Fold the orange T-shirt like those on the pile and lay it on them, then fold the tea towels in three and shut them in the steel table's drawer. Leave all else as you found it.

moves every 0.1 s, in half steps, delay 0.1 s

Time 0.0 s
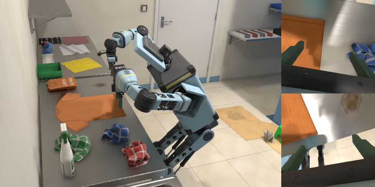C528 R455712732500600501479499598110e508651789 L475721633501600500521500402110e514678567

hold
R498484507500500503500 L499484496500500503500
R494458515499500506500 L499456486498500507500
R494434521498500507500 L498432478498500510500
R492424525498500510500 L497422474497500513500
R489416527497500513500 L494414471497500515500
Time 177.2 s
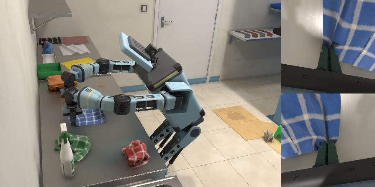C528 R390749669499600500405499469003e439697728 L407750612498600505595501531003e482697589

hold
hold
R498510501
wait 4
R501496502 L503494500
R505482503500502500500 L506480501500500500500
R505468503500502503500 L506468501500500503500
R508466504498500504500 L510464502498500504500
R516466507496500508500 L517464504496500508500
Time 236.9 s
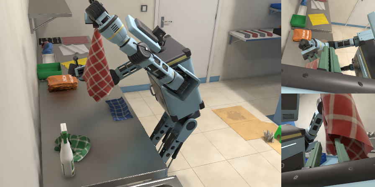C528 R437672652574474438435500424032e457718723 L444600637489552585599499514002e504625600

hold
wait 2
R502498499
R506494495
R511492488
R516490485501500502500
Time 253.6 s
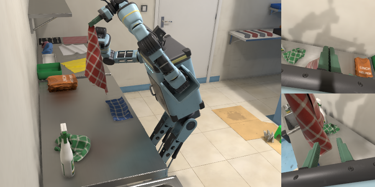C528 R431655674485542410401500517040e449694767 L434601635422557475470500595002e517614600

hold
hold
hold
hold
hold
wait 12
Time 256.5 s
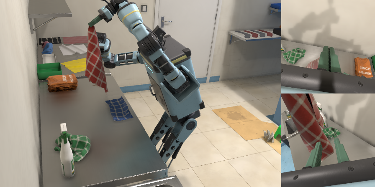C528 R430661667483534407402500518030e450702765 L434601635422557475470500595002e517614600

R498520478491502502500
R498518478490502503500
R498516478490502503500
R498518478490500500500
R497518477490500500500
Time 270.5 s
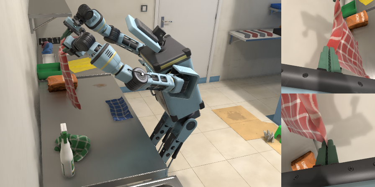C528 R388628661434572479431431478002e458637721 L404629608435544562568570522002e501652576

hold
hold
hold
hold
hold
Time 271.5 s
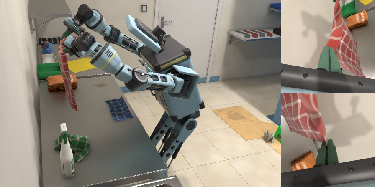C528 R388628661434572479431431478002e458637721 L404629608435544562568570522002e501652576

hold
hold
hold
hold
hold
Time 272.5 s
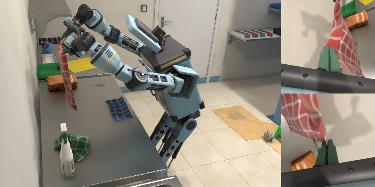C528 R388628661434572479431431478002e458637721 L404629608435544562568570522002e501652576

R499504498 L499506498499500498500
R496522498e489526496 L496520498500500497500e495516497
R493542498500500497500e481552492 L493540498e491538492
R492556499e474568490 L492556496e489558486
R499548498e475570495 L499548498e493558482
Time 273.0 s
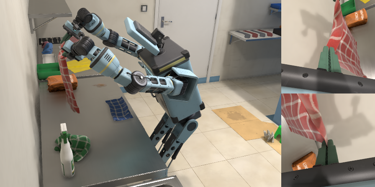C528 R387636660435573479430432478002e454646720 L403637608436545562569569522002e499659575

R500552500e478570495 L503550500e493558485
R503540500e485558494 L504538502e494550489
R504532502e489548493 L504532502e495544494
R503532500e491548495 L503534500e495542494
R502528499e492542494 L503530500e495536497
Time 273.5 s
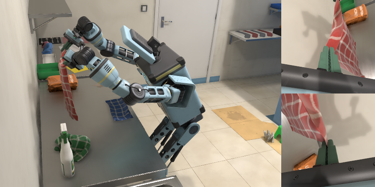C528 R387648660435573479431432478002e450662718 L403649608436545562569569522002e498674571

R503526500e493538495 L503526500e495534497
R503522500500500503500e495534497 L501522502e497530497
R503520500e498534491 L503518503e497528500
Re501526489 L504510502498500501500e496522501
R503500500
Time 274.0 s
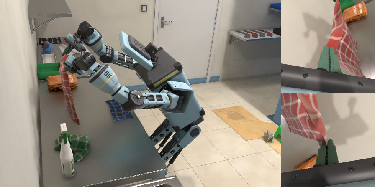C528 R387654660434572479431431478002e449672716 L404655608435545562569569522002e496681571

hold
hold
hold
hold
hold
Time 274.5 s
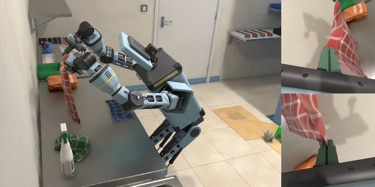C528 R388653660434572479431431478002e449671716 L404654608435545562569569522002e496681571

hold
hold
hold
hold
hold
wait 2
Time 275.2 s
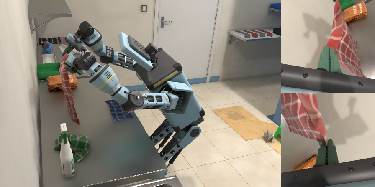C528 R388653660434572479431431478002e449671716 L404654608435545562569569522002e496681571

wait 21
R497500500 L497500500
R479500496498500504500 L481500492499500506500
R460498492498500510500 L465498485498500510500
R451500491496500511500 L454498481498500510500
R450498489496500511500 L454496481498500510500
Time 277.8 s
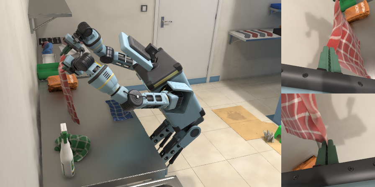C528 R382653659431569478434428479002e450671715 L399654606434542562566572521002e494680575

R451498488496500511500 L454498481496500511500
R460498492496500511500 L460500483496500511500
R490508500498500504500 L493508495500498503500
R526520510502498496500 L528518508502498496500
R545524514504500492500 L544524510504500492500
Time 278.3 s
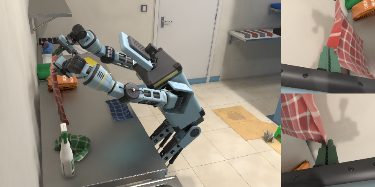C528 R374654658427564477439423481002e449673715 L392655603431540561562576520002e492680577

R555526517504500489500 L553526514504500489500
R567534522504500486500 L569536521504500486500
R580544528506500482500 L583546525504500483500
R585550528505500481500e481528544 L587554527506502482500
R585554528505500481500e484508562 L586556526506502482500
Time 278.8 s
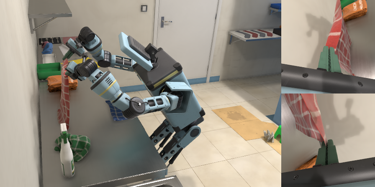C528 R394665664436574479430432478002e443683724 L412666609436545563571567523002e502693561

R574558527506500482500e489496569 L574560524504502483500
R566556524506500482500e494492562 L565556522503502485500
R561560520506500482500e495498548 L559560519504500483500
R558558520506500485500e496504542 L558556517506500485500
R558558520506500485500e496508537 L558560517504502486500
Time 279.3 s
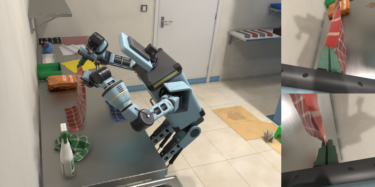C528 R411679670446582483422443475002e440683739 L429680615442551564579556526002e514703552

R552550519504500486500e499500534 L551550515504502489500
R532530510502500490500 L530528509
L508508504500500497500
hold
hold
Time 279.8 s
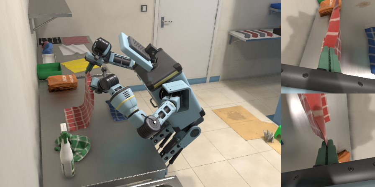C528 R419688672452586485418450474002e440683743 L437689617446553566582550527002e518706549

hold
hold
hold
hold
hold
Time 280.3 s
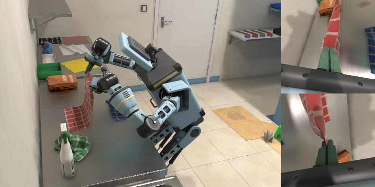C528 R419688672452586485418450473002e440683743 L437689617446553566582550527002e518706549

hold
hold
hold
hold
hold
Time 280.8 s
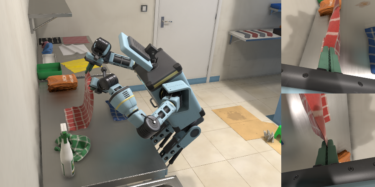C528 R419688672452586485418450473002e440683743 L437689617446553566582550527002e518706549

hold
R517516504502500496500e501498507 L517516502502500496500
R535532508502500493500e502494522 L535534505502502490500
R540538508502500490500e503492526 L542540507502502490500
R540538508502500490500e504490517 L542538507504500492500
R539538510504502489500e505488522 L541538505502500490500
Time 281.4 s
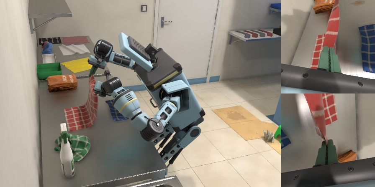C528 R427695674457589486415455473002e441682748 L445697619450555567585545527002e525710546

R542538510504500489500e505488519 L541540505502500490500
R542538510502500490500e505490522 L540538508502500490500
R540538508502500490500e505488516 L540538508502502490500
R539538510502500490500e506488513 L541538505502502490500
R539538510502500490500e507486515 L541540505502500490500
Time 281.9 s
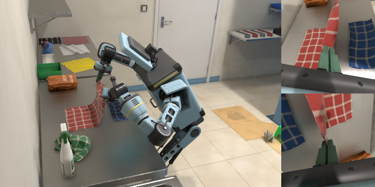C528 R439706676465593489411463472002e442679753 L456707620455557568589536528002e535713542

R540538508504500489500e507484512 L540540508504500489500
R540538508505500488500e505488509 L540540508504500486500
R538540508504500486500e503496503 L539540507504500486500
R535536508504500486500e497508500 L536538506503502487500
R522522505 L522522505502502493500
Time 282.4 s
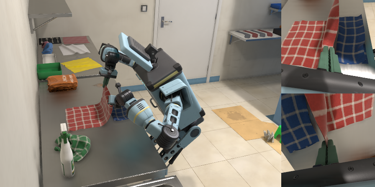C528 R449717678476597492408475471002e443677755 L467718622462560570592525529002e544715540

hold
hold
hold
R500500500
hold
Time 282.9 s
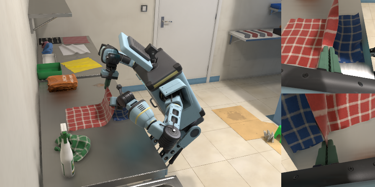C528 R450718679477597493408476471002e443678755 L468719623462560571593524529002e545715540

R500500500502500499500 L499502498500500497500
R490508498502500490500 L490508498501498489500
R481518495506500479500 L481516495499498477500
R473522496508500472500 L473520496498498473500
R473522496508500472500 L473522496498498473500
R472522494507500476500 L471522493498498473500e456502513
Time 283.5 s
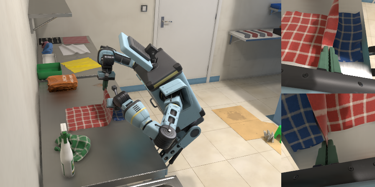C528 R446721678492600497405492470002e441683753 L464722622472565570595509530002e536716543

R470522491506500479500 L466522489500500474500e453498515
R467522488506500479500 L461522488499500477500
R464522488506500479500 L459522487499500477500
R464522488508500481500e497506471 L459520487498500478500
R467522488508500481500e500496472 L461522488498500478500
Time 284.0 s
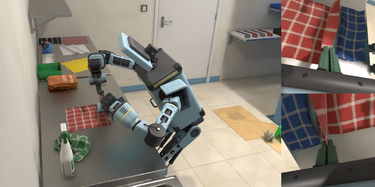C528 R437727675513599504406514470002e439688746 L454728619488570570594487530002e523717548

R471522490506500482500e499502470 L464522488498502478500
R474526493506500482500e497514471 L468526490498502478500
R476528493506500482500e496520467 L470528491499502480500
R478528492504500483500e500512469 L470528491498502481500
R478528492504500483500e502504467 L468528490498502481500
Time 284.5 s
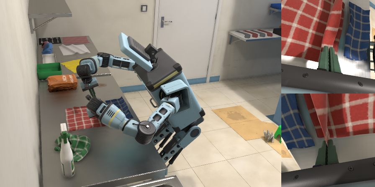C528 R430734673530595509410532471002e439691738 L445735616503572569591468528002e511717554

R478526492506500485500e502508462 L470526491498502481500
R485516494504500489500 L479516494498500488500
R494508499 L493508498499500496500
hold
hold
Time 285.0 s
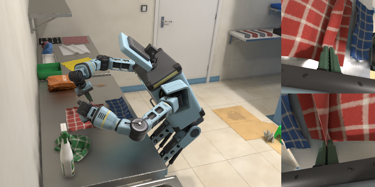C528 R426738672539591512413541472002e439692733 L440740614512572568587459528002e506717559

hold
hold
R493506498502500496500 L493506495496502495500
R487514497504500492500 L488512492494504492500
R486518499507500489500 L484516493490506490500
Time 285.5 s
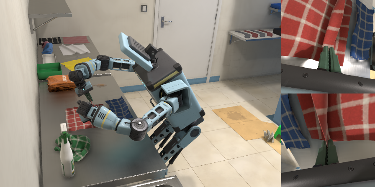C528 R425739672541590513414543472002e439694730 L439740614514573567586458528002e503716561

R487516497505502491500e503506469 L485516491490506490500
R490514498502500490500e505500475 L488512492491506492500
R492512499502500490500e504506473 L491510492491504495500
R492514499504500492500e505510475 L489512493492504496500
R492514499504500492500 L491510495495504497500
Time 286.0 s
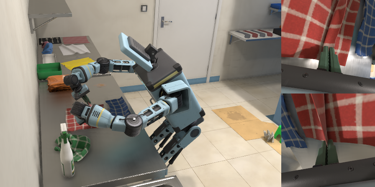C528 R422743671550585516418552475002e441696723 L435744612523577560585454527002e497714567

R494510499 L495508497495502497500
hold
hold
hold
L506500501
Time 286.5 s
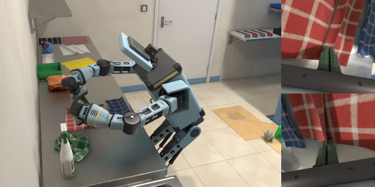C528 R421745671552584516420554475002e441697720 L434745611525578557584453527002e496714568

L509500505
R501498502 L512500505
L514500507
R501498502500498500500 L512500508
L512500508
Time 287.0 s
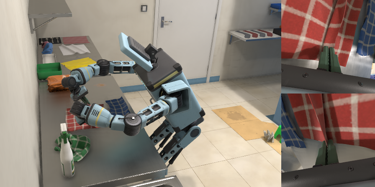C528 R421745671552584517420554475002e441697721 L437745613525578557584454527002e498715566

hold
hold
L500500500502502499500
hold
hold
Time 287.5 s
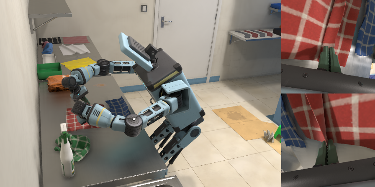C528 R421745671552584517420554474002e441697721 L438745614525578557584453526002e498715565

R502500499500500500518 L500500500500500500518
L501500502
hold
L501500502
R499498498499502498500 L501500502
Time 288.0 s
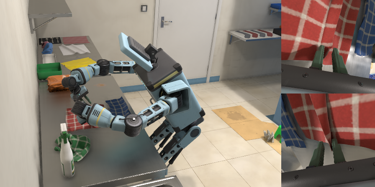C528 R421745671552584517420554474020e441697721 L438745614525578557584453526020e498715565

L501500502
R499500498 L498500501
R491500495500500503500 L489502499497500503500
R481500492498500507500 L476502496495500504500
R475500492498500507500 L471502496495500504500
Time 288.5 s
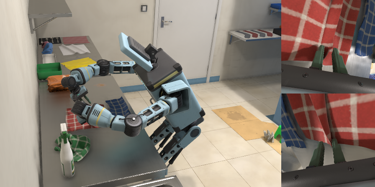C528 R420744670551584516419553475020e441697719 L437746614525579556585454527020e497714567

R475500492498500507500 L469502494494502505500
R477500491498498507500 L469502494495502507500
R476498489498500510500 L469500494495500507500
R478488489494500515500 L475486492488502510500
R478476492494500521500 L480474491480504514500
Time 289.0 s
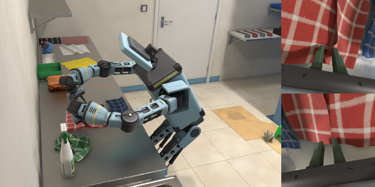C528 R413744667544589514415546473020e443696714 L429746612521583552587460528020e492711572

R479468494493500524500 L482466491479504515500
R480466491492500525500 L481466490477506516500
R480468491491500523500 L481466487477506516500
R478468492492500522526e502464522 L483466488479504515526
R481468492494500521500 L484468490483502514500
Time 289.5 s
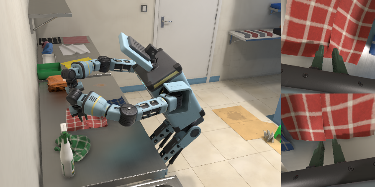C528 R407736665524597507408525471020e443687721 L423737609510594533593479530020e491701574

R484470490494500518500 L488470489485502513500
R484470490494500518500 L487470487485502513500
R482470491494500518500 L487470487485500510500
R482470491494500518500 L488470489485500510500
R482472491496500517500 L488470489486500511500
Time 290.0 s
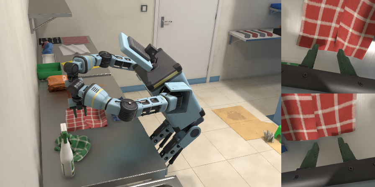C528 R402726663505600501405505470046e443680724 L419728606499599517595496531046e490695575

R489482493496500511500 L494482492491500508500
R497494497
hold
hold
R492516496500498500500 L487514497497498500500
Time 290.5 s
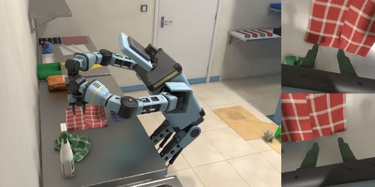C528 R400724662500600500405500470046e444679724 L419725605496599513595500531046e491693575

R485532494500496500500 L475530492493498498500
R481540492502494499500 L468540493492496496500
R479538494 L468538493492496496500
R481538492500496500500 L471536493492496496500
R481538492500494500500 L472536492492496496500
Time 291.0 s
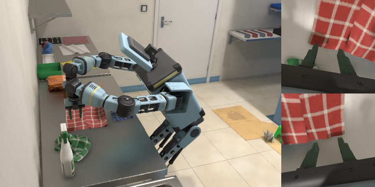C528 R396732660500600500406501467046e443685719 L412734603498600507594500534046e485695583

R481536492500494500500 L472536492490496498500
R482536491 L471538493492496499500
R489536496500498500500 L481536495494496499500
R496536498e497512500 L494534499
R500536500 L500534500500500500500
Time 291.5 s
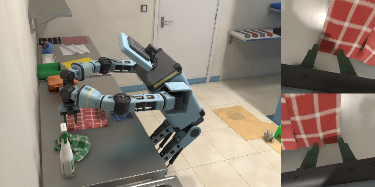C528 R392743659501600500407501463046e443691715 L406744601500600500593500537046e481698591

R500530500 L500532500
R498520501 L500520497
hold
L500500500
hold
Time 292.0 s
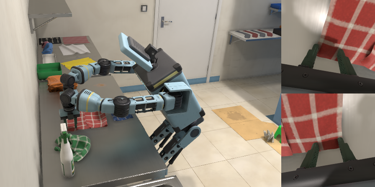C528 R392748659501600500407501463046e443693715 L406749601500600500593500537046e482701590

hold
R500504500 L500504500
R500506500 L500506500
R500506500 L500508500
R502506499 L500506500
R502508499 L500506500
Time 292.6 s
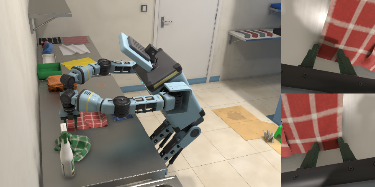C528 R392749659500600500407500463046e443694715 L406750601500600500593500537046e482701590

R500508500 L500508500
L500508500
R500508500500500500492 L500508500500500500492
hold
hold
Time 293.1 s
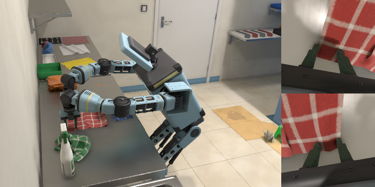C528 R392749659500600500407500463038e443694716 L406750601500600500593500537038e482702590

hold
R500508500500500497495 L499508498502500499495
hold
R499508498500500500494 L499508498500500500494
hold
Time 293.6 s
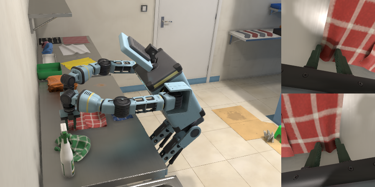C528 R392749659500600500407500463028e443694716 L406750601500600501593500537027e482702590

hold
hold
R500508500502500499494 L500508500499500498494
hold
hold
hold
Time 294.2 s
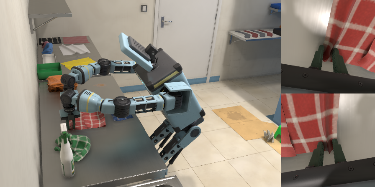C528 R392749659500600500407500463022e443694716 L406750601500600500593500537021e482701590

R499508498500498500494 L497508500500500500494
hold
hold
hold
R500508500500500497494 L500508500502500499495
hold
